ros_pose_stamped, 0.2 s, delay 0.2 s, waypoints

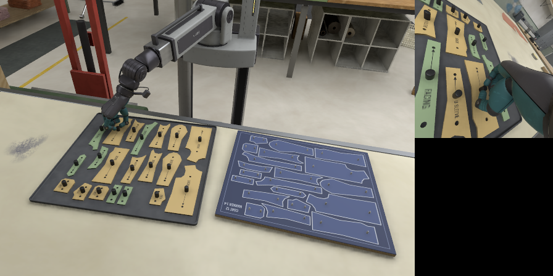R 619 -275 12, -1 0 -100, 79 -62 -1, 0, tips 17 34 104, 18 62 104, 6 36 87, -9 31 78, -19 32 71. Base. Camera 1451 154 685, -78 -8 -62, -14 99 4
pose: {position: {x: 0.6190, y: -0.2755, z: 0.0116}, orientation: {x: -0.899, y: -0.438, z: 0.002, w: 0.002}}
gripper: {position: 0.0002}
thumb: {thumb_x: 0.0172, thumb_y: 0.0336, thumb_z: 0.1037}
index: {index_x: 0.0184, index_y: 0.0616, index_z: 0.1041}
middle: {middle_x: 0.0058, middle_y: 0.0360, middle_z: 0.0867}
ring: {ring_x: -0.0088, ring_y: 0.0311, ring_z: 0.0783}
little: {little_x: -0.0185, little_y: 0.0320, little_z: 0.0705}
base: {forward: 0.0000, left: 0.0000, turn_left: 0.000}

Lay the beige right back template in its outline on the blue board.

pose: {position: {x: 0.6195, y: -0.2756, z: 0.0094}, orientation: {x: -0.896, y: -0.443, z: 0.005, w: -0.002}}
gripper: {position: 0.0008}
thumb: {thumb_x: 0.0181, thumb_y: 0.0364, thumb_z: 0.1020}
index: {index_x: 0.0196, index_y: 0.0569, index_z: 0.1021}
middle: {middle_x: 0.0068, middle_y: 0.0340, middle_z: 0.0827}
ring: {ring_x: -0.0088, ring_y: 0.0301, ring_z: 0.0743}
little: {little_x: -0.0165, little_y: 0.0310, little_z: 0.0665}
